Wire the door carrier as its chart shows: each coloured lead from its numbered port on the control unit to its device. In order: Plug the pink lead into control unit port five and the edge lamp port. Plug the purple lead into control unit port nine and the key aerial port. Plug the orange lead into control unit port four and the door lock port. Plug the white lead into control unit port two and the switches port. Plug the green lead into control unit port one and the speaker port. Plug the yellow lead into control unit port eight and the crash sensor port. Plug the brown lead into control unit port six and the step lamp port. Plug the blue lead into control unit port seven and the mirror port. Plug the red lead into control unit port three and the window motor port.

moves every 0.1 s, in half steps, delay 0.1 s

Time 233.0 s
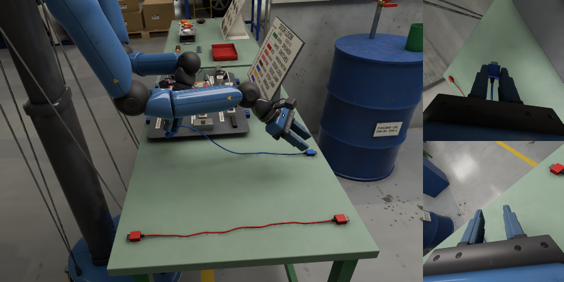C534 R569630439577562484465520408037e445584435 L463632467471586457573548548023e410588534

R500528542485476496500 L515494521479526463500
R498526543487476495500 L515494521482526461500
R497528541487476495500 L516490523485526459500
R496530542485476496500 L516488523485526459500
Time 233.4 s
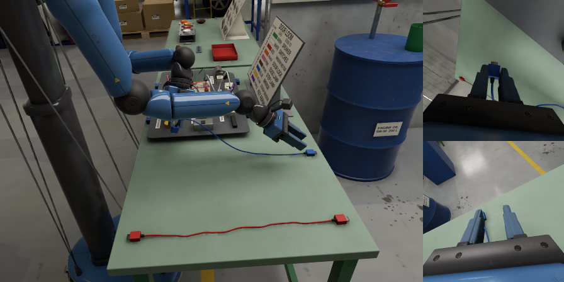C534 R569635447581558491481511403037e445584436 L466631472485585449591533527023e404588538

R492528545487476495500 L515486524488526459500
R490526541488478496500 L512486524491522460500
R493516525493486497500 L508490514496514473500
R499504508
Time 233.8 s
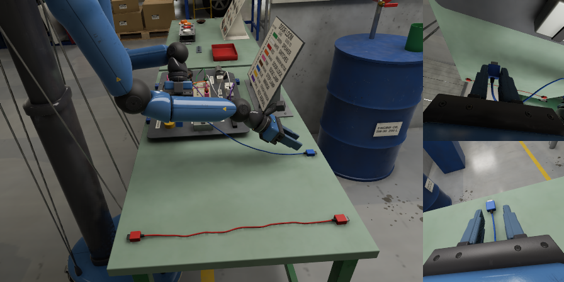C534 R567642457584555500500500400037e445584437 L469628477502582443600501506023e395587542

hold
hold
hold
hold
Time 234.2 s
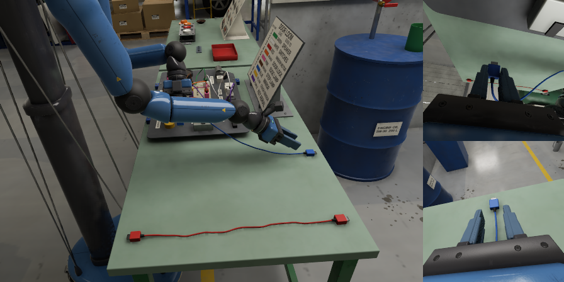C534 R568643458584554501501500400037e445584437 L470628477503582443600500505023e395587542

hold
R527514500500502503500
R557530501499504506500
R557532501499504506500
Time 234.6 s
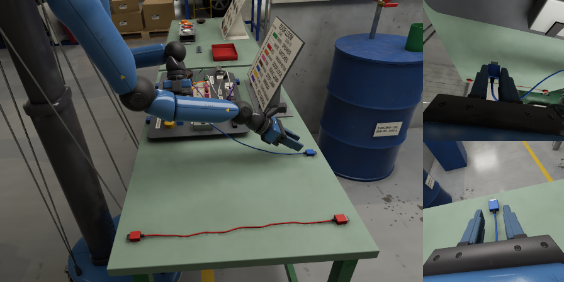C534 R574646458583555499499500400037e454581439 L469627477503582443600500505023e395587542

R540530501501502504500
R520526501
R506522501
R498514501
